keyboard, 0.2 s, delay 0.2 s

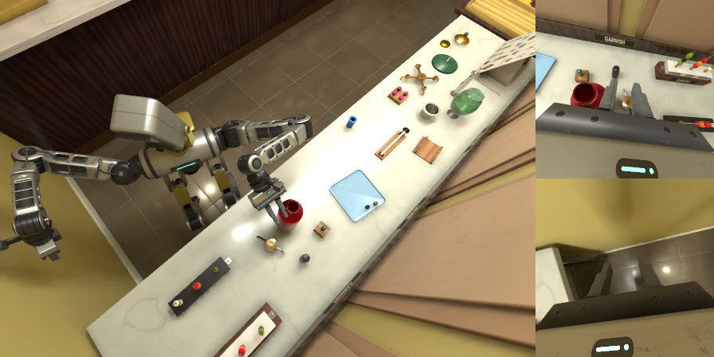R -726 935 95, -30 91 -27, -67 0 74, 45. L 70 815 197, 47 62 -62, -79 -1 -61, 26. Base. Camera 1905, 3 92 38, 100 -4 0

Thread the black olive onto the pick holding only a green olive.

L> d46 f3 w16 q5
